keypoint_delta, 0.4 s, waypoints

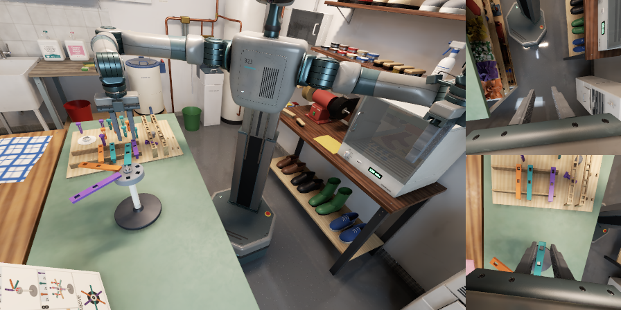R -359 467 679, -1 100 0, 92 0 39, 36. L 572 322 488, 1 100 1, 91 -1 40, 44. Base. Camera 1595, 6 60 79, 100 -10 0

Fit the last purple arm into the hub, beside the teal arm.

R451613632507501500497500501 L500500499500501501500501501 B500500500
